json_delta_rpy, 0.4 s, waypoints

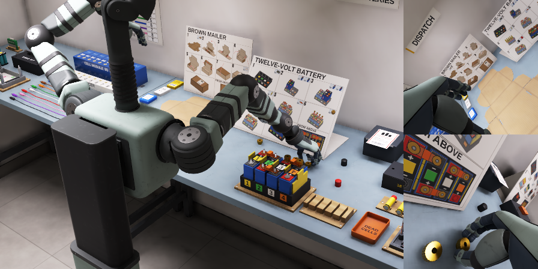R 640 -243 19, 1 0 -100, 64 -77 1, 22, tips 13 22 105, 20 55 106, 5 57 105, -8 34 55. L 434 360 400, 0 0 -100, -100 0 0, 81, tips 13 10 103, 18 -89 104, 3 -89 105, -11 -90 102. Base. Camera -822 -1018 1087, 66 57 -50, 63 -78 -6

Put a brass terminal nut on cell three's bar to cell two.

{"right": {"grip": 0.01, "thumb": {"thumb_x": -0.7, "thumb_y": 2.9, "thumb_z": 0.2}, "index": {"index_x": -0.3, "index_y": -4.4, "index_z": -0.2}, "middle": {"middle_x": 0.0, "middle_y": -3.7, "middle_z": 0.2}, "ring": {"ring_x": 0.0, "ring_y": 0.0, "ring_z": 0.1}}, "left": {"position": {"x": 0.0, "y": 0.1, "z": 0.0}}}
